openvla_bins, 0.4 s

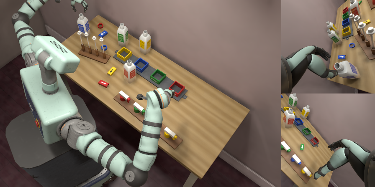R 104 42 1210, 0 52 85, 57 -70 43, 81, tips 13 -10 103, 18 89 104, 3 90 105. L -369 -510 1684, -1 52 85, -100 1 -1, 45, tips 13 -11 104, 20 -69 105, 6 -69 105. Base. Camera 1385, 0 -52 -85

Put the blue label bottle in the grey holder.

128 129 128 128 128 128 255 128 128 128 128 128 128 128 128 128 127 134 135 128 128 128 121 128 124 128 128 132 128 128 132 128 128 128 128
